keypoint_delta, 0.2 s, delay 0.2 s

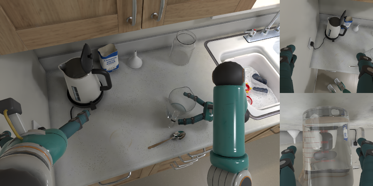R 241 808 395, -93 27 26, -27 0 -96, 126, tips 0 -75 146, 12 74 147, -12 74 147. L -165 374 134, -24 76 60, 92 -1 38, 126, tips 0 76 146, 12 -74 147, -12 -74 147. Camera 882, 4 86 50, 100 -4 0

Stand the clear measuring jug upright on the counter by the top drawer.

R548459486511532497511532497t500500500i500499500m500500500 L500500500t500500500i500500500m500501500
